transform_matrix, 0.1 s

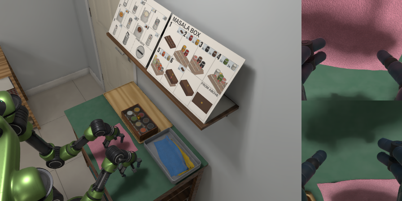R 498 -107 63, 1 0 -100, -100 4 -1, 77, tips 0 -48 145, 12 46 147, -12 46 147. L 498 91 63, 0 0 -100, 100 1 0, 77, tips 0 48 145, 12 -46 147, -12 -47 147. Base. Camera 226 -738 1343, 38 58 -72, 84 -55 0
right matrix: -0.037 -0.999 0.012 0.498 -0.999 0.037 0.001 -0.107 -0.001 -0.012 -1.000 0.063; gripper: 0.077; thumb: 0.000 -0.048 0.145; index: 0.012 0.046 0.147; middle: -0.012 0.046 0.147
left matrix: -0.009 1.000 0.004 0.498 1.000 0.009 -0.003 0.091 -0.003 0.004 -1.000 0.063; gripper: 0.077; thumb: 0.000 0.048 0.145; index: 0.012 -0.046 0.147; middle: -0.012 -0.047 0.147
base: 0.000 0.000 0.000

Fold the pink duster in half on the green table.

right matrix: -0.020 -1.000 0.000 0.487 -1.000 0.020 0.002 -0.100 -0.002 0.000 -1.000 0.058; gripper: 0.078; index: 0.012 0.047 0.147; middle: -0.012 0.047 0.147
left matrix: -0.009 1.000 -0.010 0.488 1.000 0.009 -0.006 0.099 -0.006 -0.010 -1.000 0.058; gripper: 0.078; index: 0.012 -0.047 0.147
